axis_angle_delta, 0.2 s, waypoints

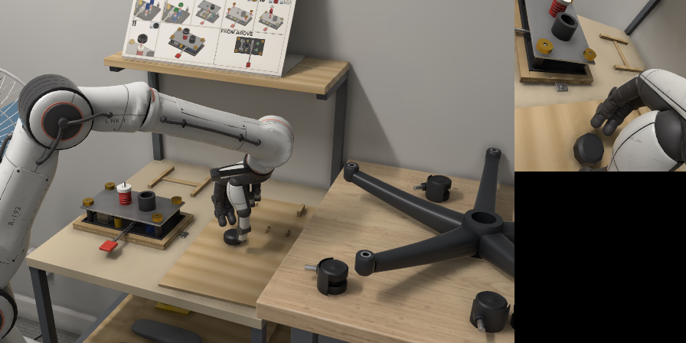R 583 -215 54, 0 0 -100, 62 78 0, 58, tips 21 26 177, 34 106 178, 9 106 178, -14 57 94, -30 56 84. Base. Camera -494 -785 785, 81 39 -44, 43 -90 1

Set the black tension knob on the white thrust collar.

position: 0.2 0.1 -1.6; rotation: 0.32 -0.93 -0.15 0.1; gripper: 5.8; thumb: 0.0 0.0 0.0; index: 0.0 -0.1 0.0; middle: 0.0 0.0 0.0; ring: 0.0 0.0 -0.1; little: 0.1 0.0 -0.1
base: 0.0 0.0 0.0
